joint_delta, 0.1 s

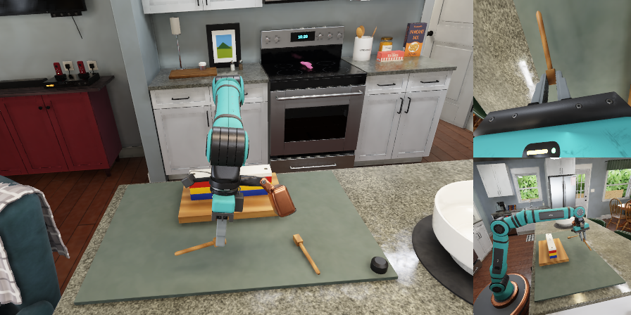R joints -16 16 75 -8 77 -89, 841 193 101, 24 -7 -97, -94 -29 -21, 16. Base. Camera 1345 391 610, -84 -25 -48, -25 97 -5

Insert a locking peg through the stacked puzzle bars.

R544414573612424598495 B500500500
